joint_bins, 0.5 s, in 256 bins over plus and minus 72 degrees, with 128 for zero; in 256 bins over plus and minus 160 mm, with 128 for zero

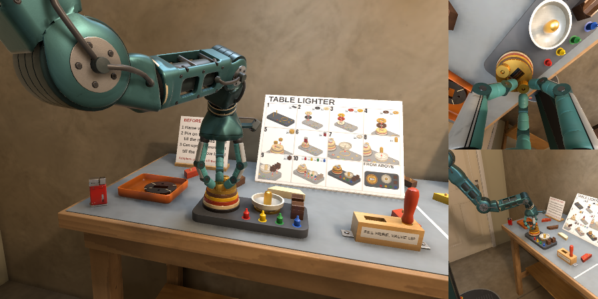R joints 14 24 77 23 -72 140, 554 -79 90, -5 -3 -100, -90 -42 6, 23, tips 0 -20 152, 17 10 152, -17 10 152. Torso joints 833. Base. Camera 26 -308 300, 90 38 -24, 40 -92 4

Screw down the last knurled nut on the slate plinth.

131 148 93 145 80 29 48 128 127 128 130 129 128 126 129 128 128 128 128 128
